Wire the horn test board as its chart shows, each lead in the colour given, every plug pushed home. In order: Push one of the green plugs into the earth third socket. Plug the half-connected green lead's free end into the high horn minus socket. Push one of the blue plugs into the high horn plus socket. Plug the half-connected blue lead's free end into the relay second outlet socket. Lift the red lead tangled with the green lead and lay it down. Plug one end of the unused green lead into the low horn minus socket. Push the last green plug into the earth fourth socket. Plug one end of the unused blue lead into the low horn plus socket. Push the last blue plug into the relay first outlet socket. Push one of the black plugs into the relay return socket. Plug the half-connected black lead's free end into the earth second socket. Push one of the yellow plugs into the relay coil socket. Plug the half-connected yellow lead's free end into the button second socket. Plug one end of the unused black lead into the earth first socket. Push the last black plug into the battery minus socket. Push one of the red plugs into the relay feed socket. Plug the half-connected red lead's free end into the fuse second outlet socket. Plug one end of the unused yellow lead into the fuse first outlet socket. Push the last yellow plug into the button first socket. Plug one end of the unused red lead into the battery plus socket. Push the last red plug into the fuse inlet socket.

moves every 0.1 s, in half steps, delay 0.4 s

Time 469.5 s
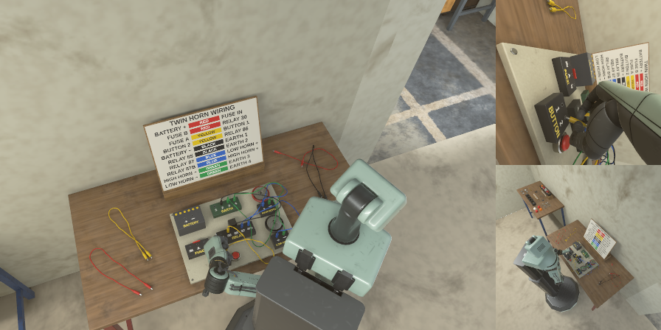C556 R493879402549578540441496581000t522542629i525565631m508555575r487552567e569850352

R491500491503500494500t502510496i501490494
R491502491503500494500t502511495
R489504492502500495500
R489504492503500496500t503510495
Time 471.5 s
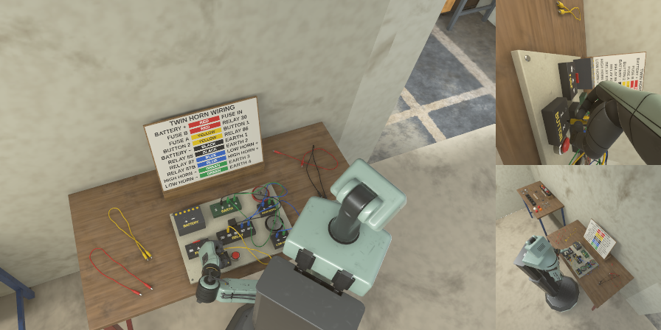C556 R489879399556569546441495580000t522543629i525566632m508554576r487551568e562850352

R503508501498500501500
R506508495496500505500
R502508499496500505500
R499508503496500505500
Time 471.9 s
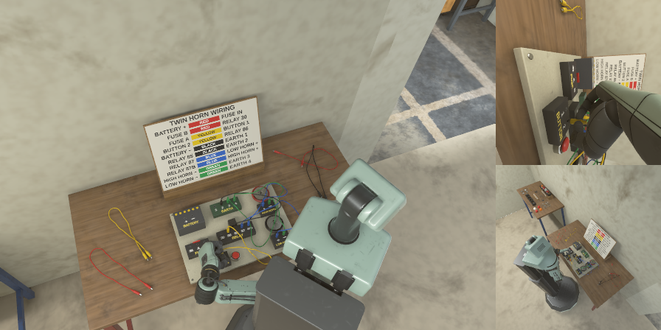C556 R489879399557567547441495580000t522543629i525566632m508554576r487552567e562850352

R501506497
R503506494
R501506497
R500506500
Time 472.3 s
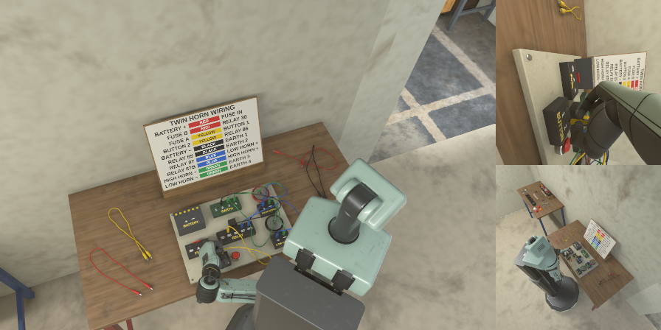C556 R489879399555571545441495580000t522543629i525566632m508554576r487552567e563850352

hold
hold
R502506499
hold
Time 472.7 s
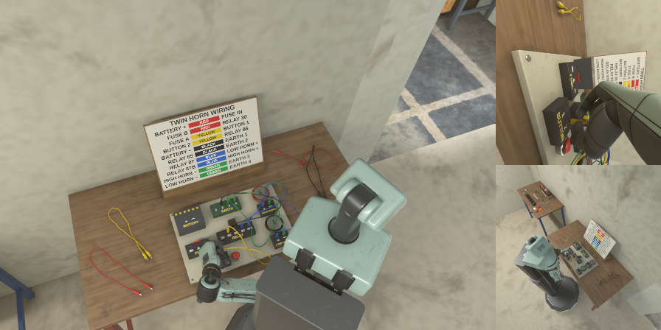C556 R489880399555571545441495580000t522543629i525566632m508554576r487552567e563850352

hold
R501508497t506523486i506476482
R501512497
R503514496
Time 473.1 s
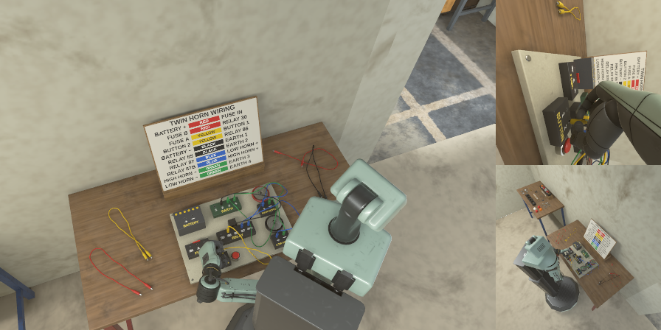C556 R489880399555571545441495580000t522543629i525566632m508554576r487552567e563850352

R504516495
R506518499
R507518501t504524486
R504520500
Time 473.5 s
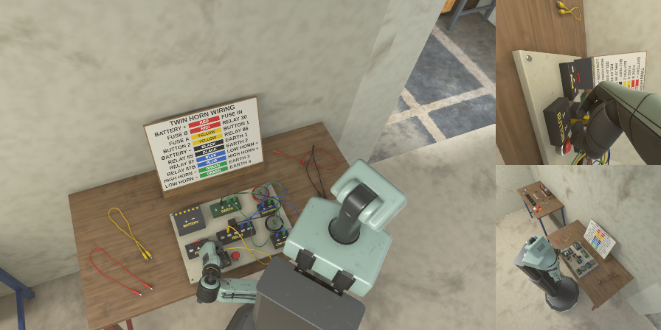C556 R489880398554571545441495580000t522543629i524566632m508554576r487552567e563850352

R501518497
hold
R502514495
hold
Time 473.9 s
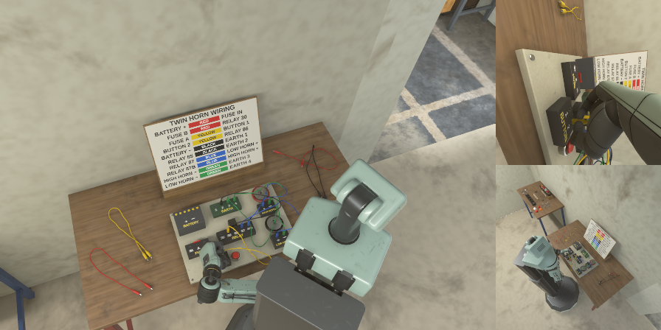C556 R489882399554571545441495580000t521543629i524566632m508554576r487552567e564850352

R503514496
R504512498
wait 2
R502506499
R502500499
R502496499
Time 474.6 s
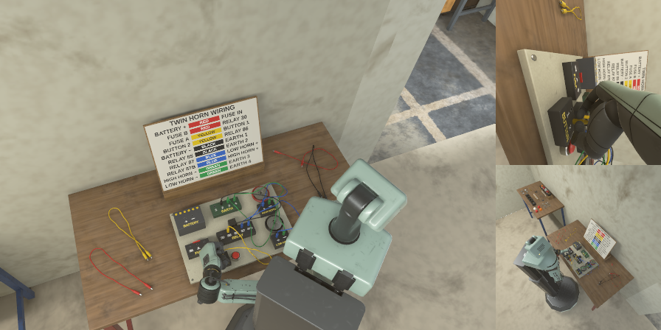C556 R489882398554571545441494580000t520544628i524567632m508554576r487552567e564850352

hold
R502496499
hold
hold
hold
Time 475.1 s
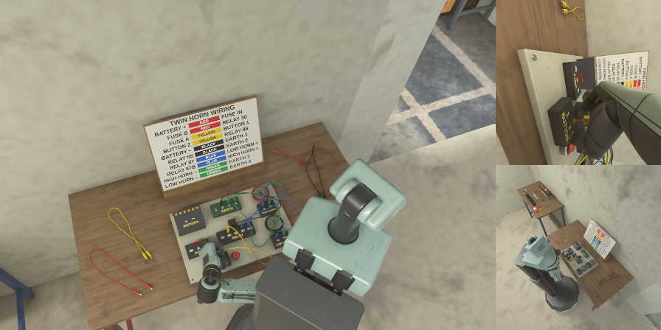C556 R489882398555571544441495580000t521544629i524566633m508554576r487552567e564850352

R499500498t503518489i504481487
R499504498t501506497i501493496
Rt500499500i500501500
hold
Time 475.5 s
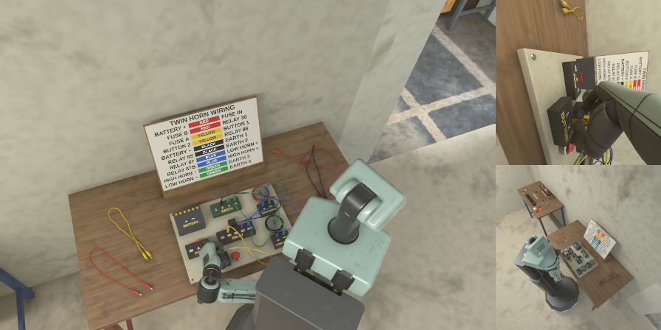C556 R489882398555571545441495580000t521544629i524566633m508554576r487552567e564850352

Rt501499500i500501500
Rt501499500i500501500
R500498500t500496500i499503500
R496492497t500493500i499508499m500499504r500498503
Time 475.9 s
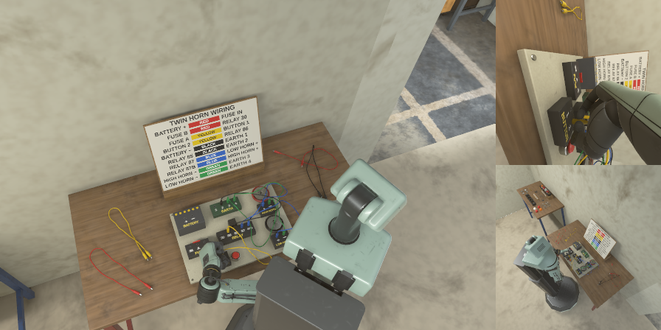C556 R489882398555571545441495580000t521543629i524568633m508554576r487552567e564850352

R489478492497500504500t500492500i499510498m500498508r500497507
R485464488495500507500t501496500i500506498m500498509r500497508
R482450487490500512500t501500500i500501499m500500508r500498507
R482442487489498514500m499501505r500500505
R486452491491500514500m499501503r500500504
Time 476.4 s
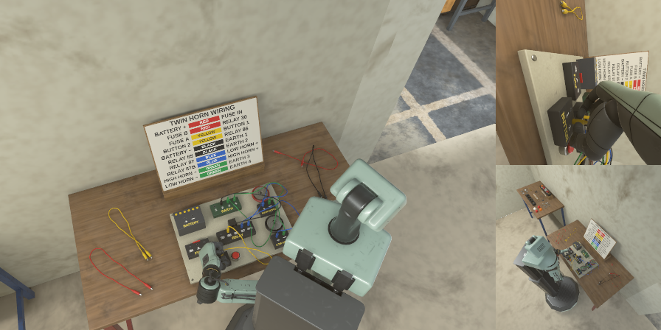C556 R489881398555571544441495580006t521538629i524574632m508553578r487551569e563850352

R493468495493500508500m500501502
R496484497
Rm500500501
R500500500500500500500
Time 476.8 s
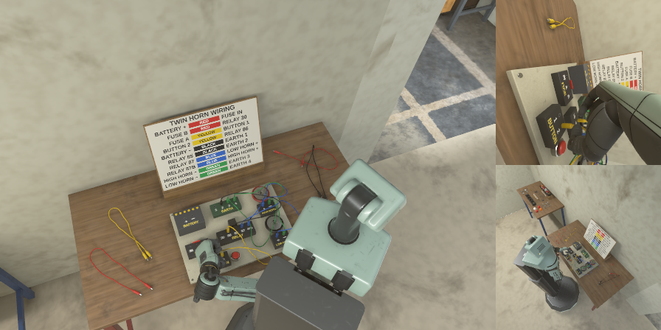C556 R485870395547579540440495580009t522536629i523577630m508552588r487549578e560850352

R500500500
Rt500498500i500501500
R500494509
R500484522
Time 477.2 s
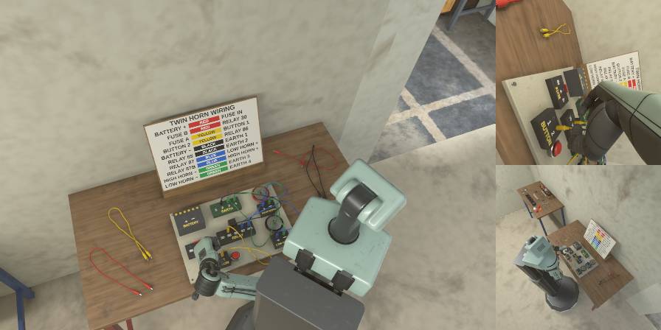C556 R484867394545581538441496580009t522536629i523577630m508552589r487548580e559850352

R502472539i500501500
R505460554
R514456567501500502500
R525456575500502504500
R540468576498502505500
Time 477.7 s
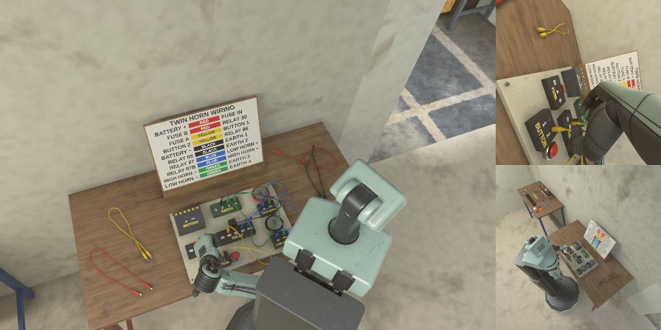C556 R484864399545581537441496580011t522535629i524578631m508552589r487548580e558850353

R555478575499502507500
R569490572498502510500
R579496570498502510500
R577500566498502510500
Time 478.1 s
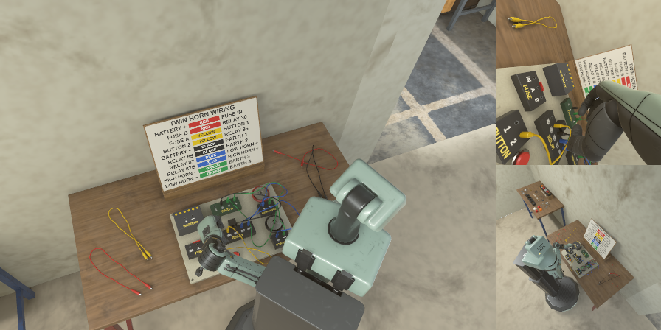C556 R489855414543583536442496581012t522535629i524578631m508552589r487548580e557850355

R572502562498502510500
R569502559498502510500
R565500556500502509500
R564500555500502509500
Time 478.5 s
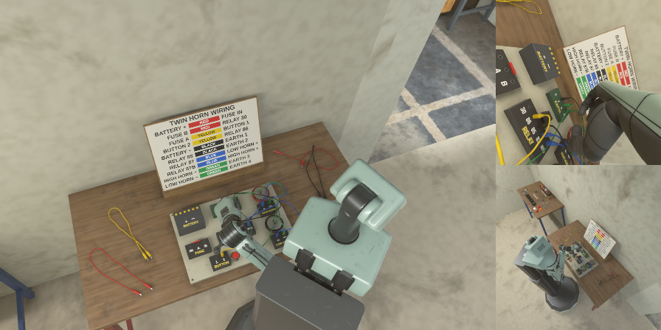C556 R504854430537587533443493582012t522535629i524578631m508552590r487548580e566850353

R566502554498502510500
R566502554497502508500
R566500549498504510500
R566500545498504513500
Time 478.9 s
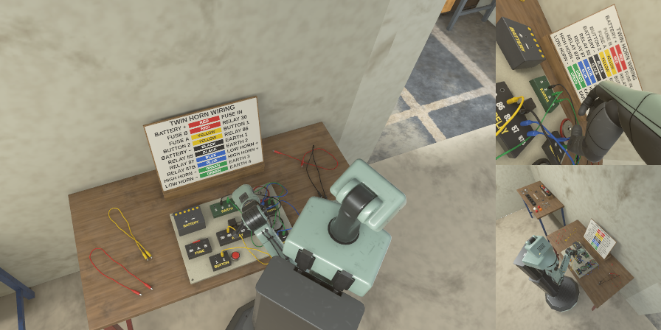C556 R519854443531590531445491583012t522535629i524578631m508552589r487548580e570850350

R569500541498502513500
R570500536498502513500
R571500533497504515500
R573500532497504515500
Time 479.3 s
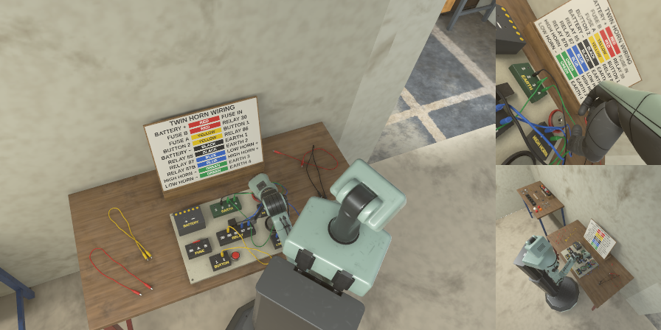C556 R533854454524593527448489584012t522535629i524578631m508552589r487548580e568850349

R575500531497504515500
R576500530495504516500
R579500531496504518500
R585500533496504518500
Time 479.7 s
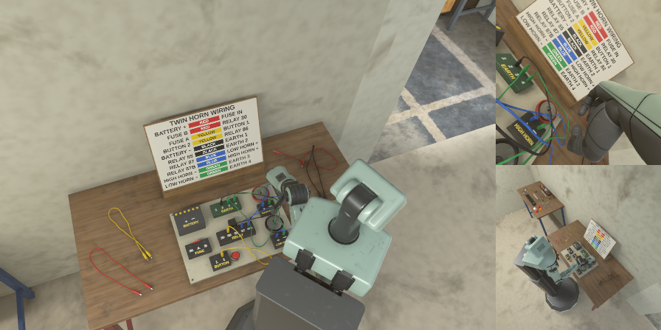C556 R548854461513596524451485586012t522535629i524578631m508552589r487548580e567850353

R586506532497504520500
R586516527496502522500
R583532518496502522500
R577548505495504521500
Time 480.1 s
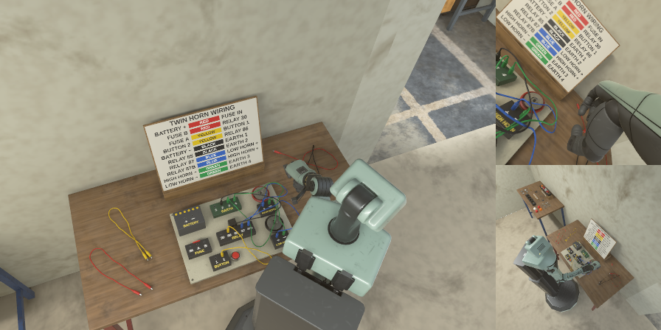C556 R565855468500598521455482588012t522535629i524578631m508552589r487548580e569850361

R569564494498504522500
R562576486498502522500
R554580483497502520500
R545576486497502515500
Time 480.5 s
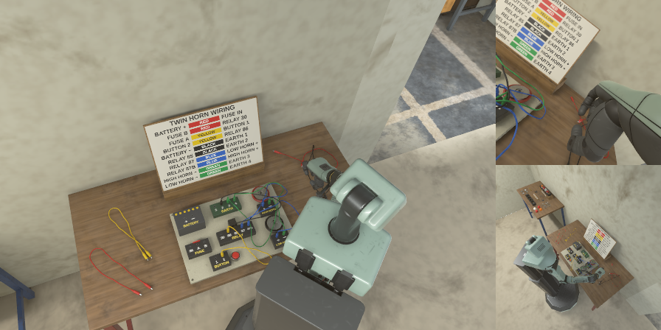C556 R583861472483597517460477589012t522535629i524578631m508552589r487548580e574849367

R530564489498502510500
R517550493500500504500
R507534496501500502500
R504520498
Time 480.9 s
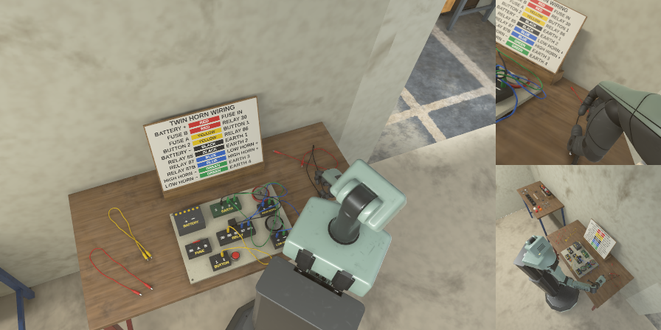C556 R594878469468594516465473590012t522535629i524578631m508552589r487548580e577849366

R502512499
hold
hold
hold
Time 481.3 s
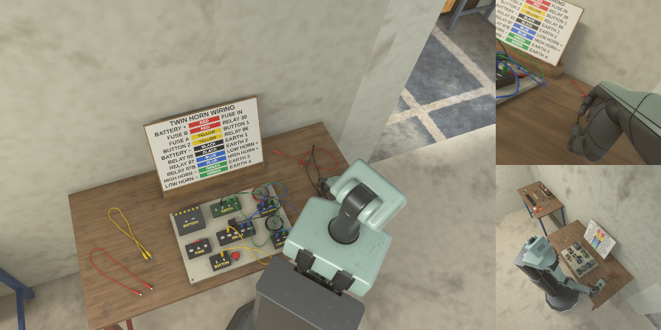C556 R596886468466592516466472590012t522535629i524578631m508552590r487548580e578849366

R498508501t500501500i500499500
R500516500t500504499i500496499m500500499r500500499
R500524500501500502500t500501500i500499500m501500500r500500501
R503526501503500501500t500503499i500497499m500500499r500500499
R509520504t500499500i500501500m500500501r500500501
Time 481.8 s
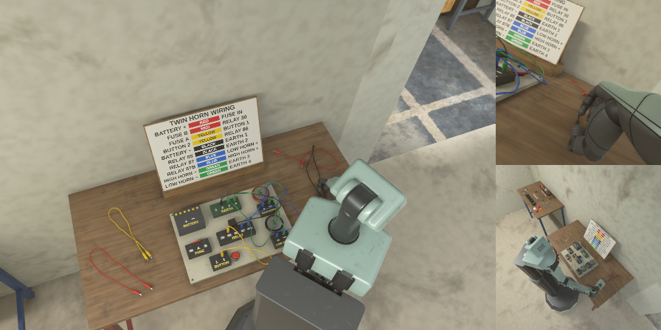C556 R596887468466593516466472590012t522535629i524578631m508552590r487548580e578849366

R515512508
R522504511
R525502514
R525502514
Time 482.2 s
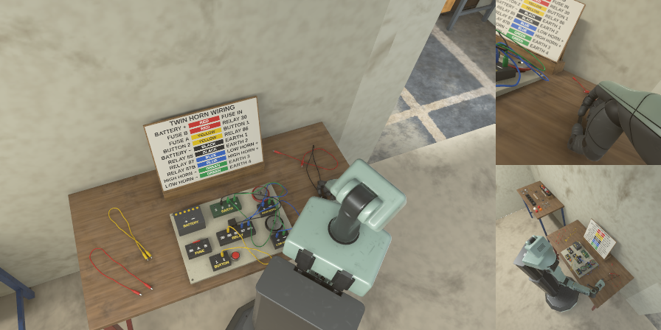C556 R597892468465592517466471590007t523537628i524575630m508552589r487548579e578849366

R521500514t499500501
R505500518
R491502522
R482502521
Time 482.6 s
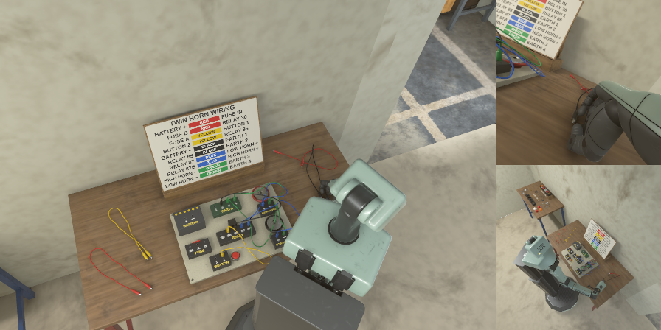C556 R602893471466592517466471590009t523536628i524577630m508552590r487548580e582848370

R476502519
R472502510503498501500
R468502499503496501500
R463504494500496500500
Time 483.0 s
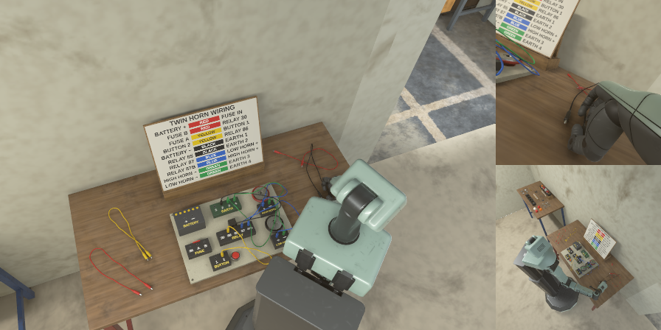C556 R602893475466592517466471590010t522536629i524577630m508552590r487548580e583847373

R461504495500494500500
R462502500501492502500
R462502504501492502500
R460504505501492502500
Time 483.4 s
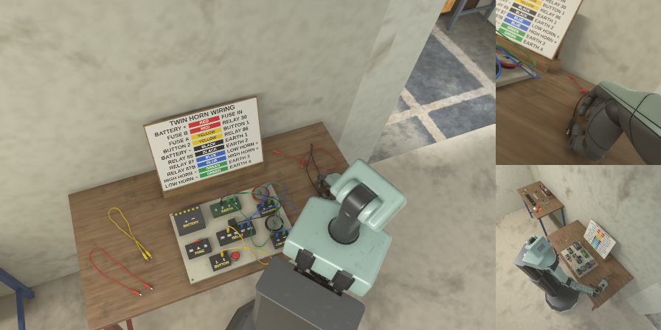C556 R596893476465592517464471589009t522536629i524577630m508552590r487548580e581848372

R459504508501492502500
R461504511501492502500
R463504515501490502500
R462504518500490500500
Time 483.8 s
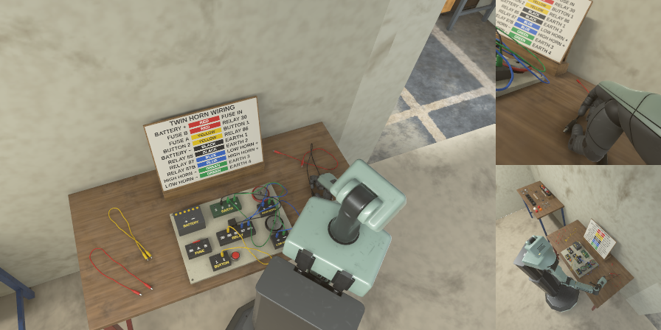C556 R588893477465592514459471587009t522536629i524577630m508552590r487548580e579848372

R464502521500490500500t501500499
R467502524503490501500
R470502525503488501500
R473496523501490502500
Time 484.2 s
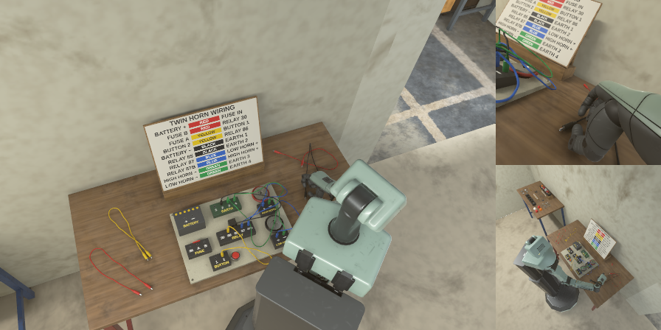C556 R579893479463592512453471584009t522536629i524577630m508552590r487548580e578847374

R481488519501492502500
R490478512498494501500t500500501
R499472503494498501500
R505480497483498502500
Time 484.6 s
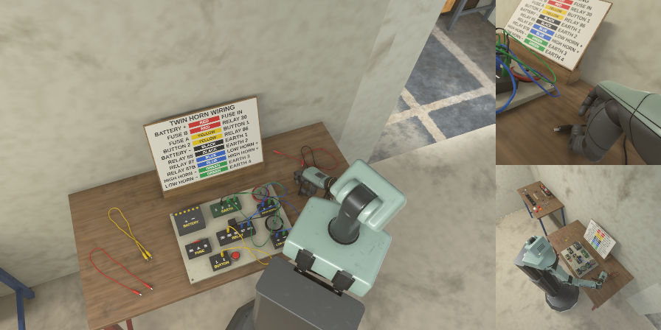C556 R572893484463593509447471579010t523536628i524577630m508552590r487548580e579846380

R507494496471494501500
R508500498467494501500
R510502497464496501500
R508502498469496500500
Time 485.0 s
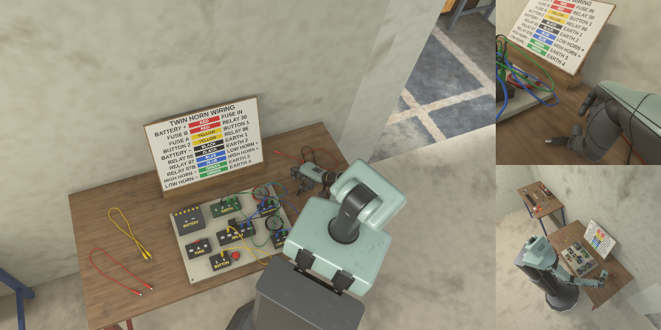C556 R570889485462592504444474579010t523536629i524577630m508552590r487548580e580844384

R505500497478498500500
R504500498488498499500
hold
hold
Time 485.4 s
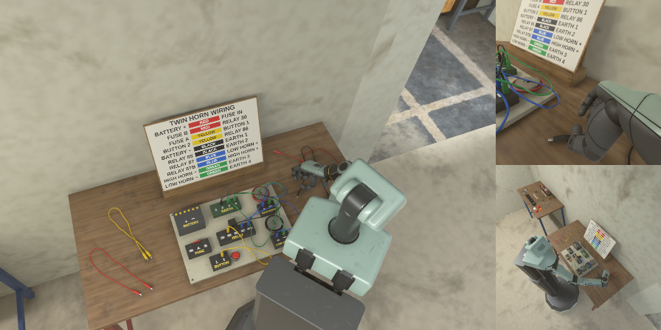C556 R572889484462590479441493581010t523536629i524577630m508552590r487548580e584839395

hold
R501500497500498500500t500501499i500499500r500500499
R501500497500492500500t500503499i500497499m500500497r500500497
R502500495500484500500t500501500i500499500m500500499r500500499
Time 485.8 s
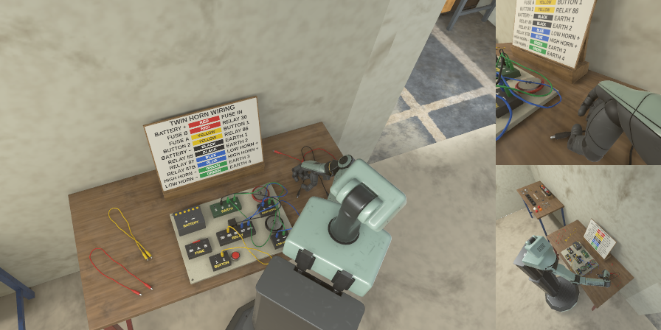C556 R573889483462588472440500580010t523536629i524577630m508552590r487548580e585838398

R500500491500476500500m500500501r500500501
R501500488500470500500i500501501
R501500488500468500500m500500501
R502500490500470500500
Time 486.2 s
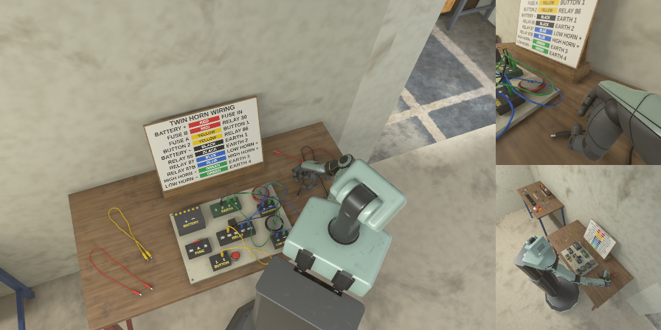C556 R573889482464588470435500576007t523538628i524575630m508552588r487548578e586837399

R502498490500474500500
R501498493500480500500
R500500496499488498500
hold
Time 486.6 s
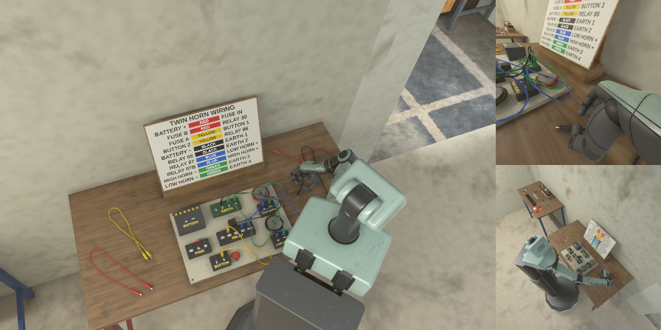C556 R574889479472588463420499560008t523537629i524576631m508552590r487548580e587833406

hold
hold
R498504496
R495510491
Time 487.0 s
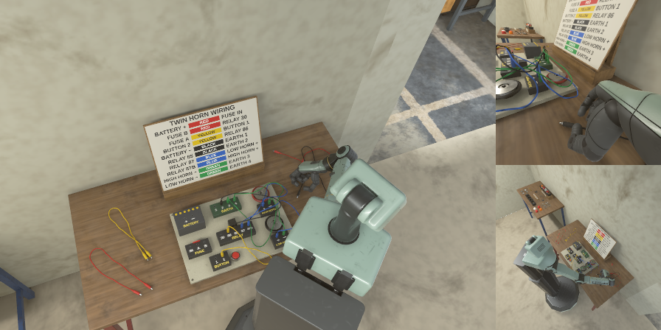C556 R574889478476588460414500551008t523537629i524576631m508552590r487548580e588831409

R494518488500502500500
R493522486
R494522489500502500500
R496520493
R498516496
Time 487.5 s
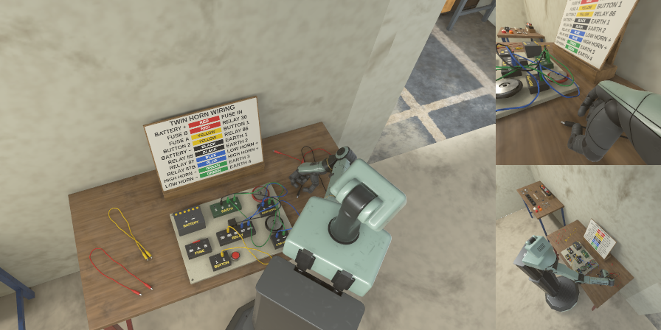C556 R573891477476588460415500552008t523537629i524576631m508552590r487548580e587832408

R500510500
R500506500t499499500
hold
hold
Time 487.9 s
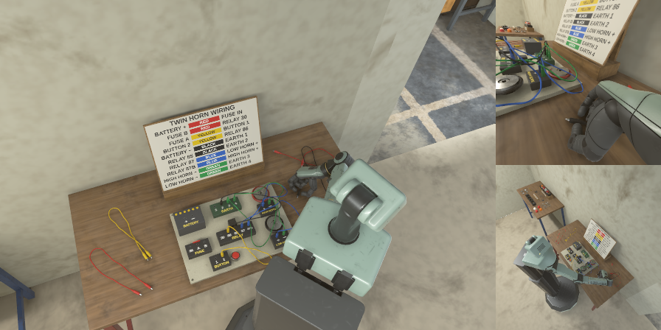C556 R572895475475588460415500553008t523537628i524576631m508552590r487548580e586833406

Rt498499501
Ri499501501
Rt499503501i500497501
Rt499504500i500496500
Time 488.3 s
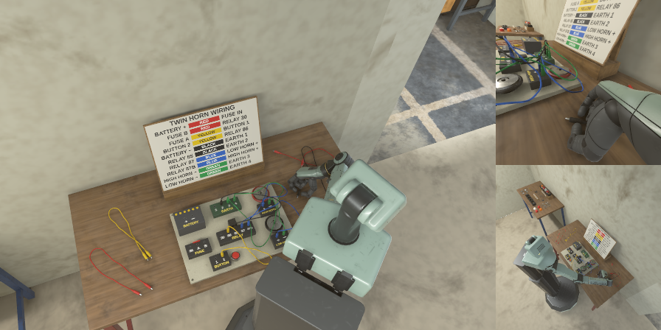C556 R572895475475588460415500553008t523537628i524576630m508552590r487548580e586833406

Rt499504500i500495500
Ri501495500
Ri501495500
Rt499502500i501495500
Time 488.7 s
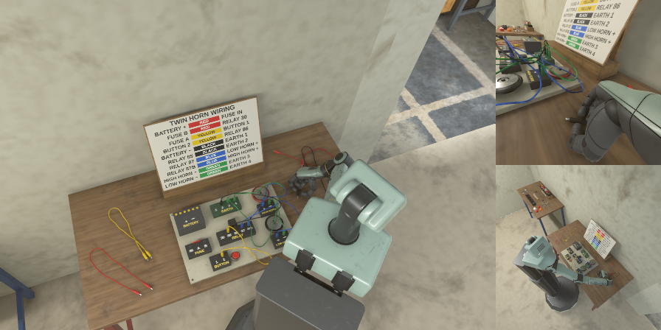C556 R572895475475588460415500553005t523539628i524574631m508552590r487548580e586833406

Rt499503500i500495500
Ri500498500
Rt499500500i500499499m500500499r500500499
Rt499502499i500498498m500500497r500500497
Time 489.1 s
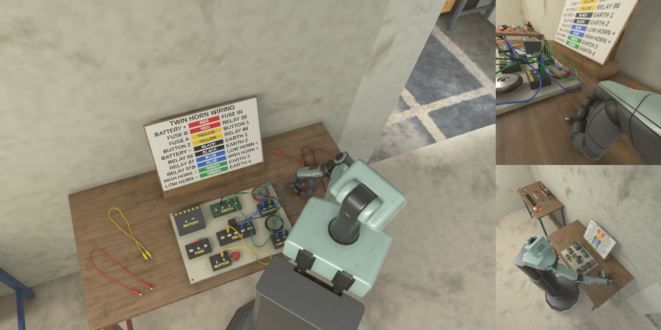C556 R572895475476588460415500553000t523541628i525568630m508552590r487548580e586833406

Rt500504498i501496497m500499496r500500496
Ri501496498m500500496r500500496
Rt500505498i501495498m500500496r500500497
R497502499t499505499m500500496r500500497
